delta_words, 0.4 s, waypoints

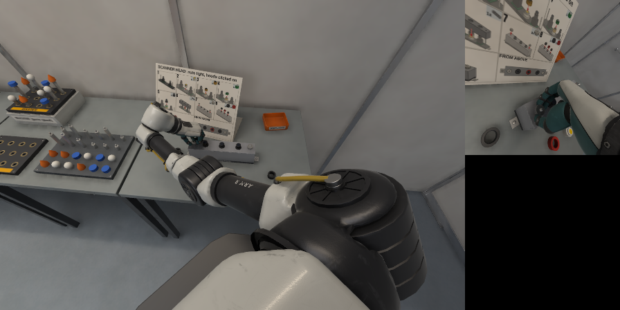R -167 626 545, 0 100 0, 87 0 50, 18, tips 15 30 124, 24 63 125, 7 62 125, -10 40 64, -21 39 57. Base. Head -41 53. Camera 1539, 0 80 60, 100 0 0

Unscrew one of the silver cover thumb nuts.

R right 1 away 1 ccw 35 close 16t502516495i499491497m499492497r500500495l500500496 B500500500
